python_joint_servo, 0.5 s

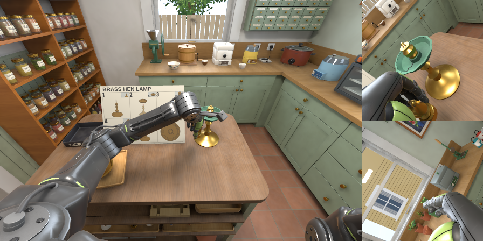R joints 55 -1 -6 139 -63 -100 90, 408 -359 1356, 93 -36 10, -34 -93 -12, 96, tips 15 -12 123, 21 106 124, 4 106 125, -13 107 122, -28 104 102. L joints 59 38 -50 108 38 -96 55, 541 188 1014, 0 0 -100, -99 -13 0, 24, tips 15 -26 124, 21 -66 125, 4 -64 125, -12 -59 122, -28 -61 110. Torso joints 456. Base. Head 27 38. Camera 101 40 1438, 70 36 -61, 45 -89 0
right.servo_j([0.956, -0.014, -0.110, 2.418, -1.105, -1.743, 1.564])
right.gripper.move(0.096)
right.move_thumb(0.015, -0.012, 0.123)
right.move_index(0.021, 0.106, 0.124)
right.move_middle(0.004, 0.106, 0.125)
right.move_ring(-0.013, 0.107, 0.122)
right.move_little(-0.028, 0.104, 0.102)
left.servo_j([1.035, 0.662, -0.869, 1.878, 0.661, -1.673, 0.965])
left.gripper.move(0.024)
left.move_thumb(0.015, -0.026, 0.124)
left.move_index(0.021, -0.066, 0.125)
left.move_middle(0.004, -0.064, 0.125)
left.move_ring(-0.012, -0.059, 0.122)
left.move_little(-0.028, -0.061, 0.110)
torso.move(0.456)
base.move(0.000, 0.000, 0.000)
head.move(0.471, 0.658)

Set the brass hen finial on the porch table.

right.servo_j([0.955, -0.014, -0.110, 2.418, -1.105, -1.742, 1.564])
left.servo_j([0.832, 0.644, -0.958, 1.821, 0.438, -1.528, 1.120])
left.gripper.move(0.009)
left.move_thumb(0.016, -0.044, 0.119)
left.move_index(0.021, -0.055, 0.122)
left.move_middle(0.005, -0.058, 0.123)
head.move(0.470, 0.661)
